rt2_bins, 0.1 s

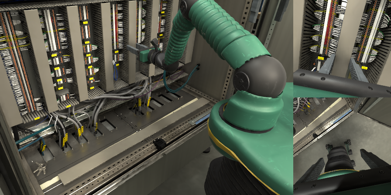R 370 -100 646, 0 0 -100, 0 -100 0, 110. L 766 286 432, 93 37 0, 37 -93 0, 44. Base. Camera -269 598 812, 79 -30 -53, -33 -94 4

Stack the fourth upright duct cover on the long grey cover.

0 128 128 128 128 128 128 0 121 125 128 128 128 128 176 128 128 128
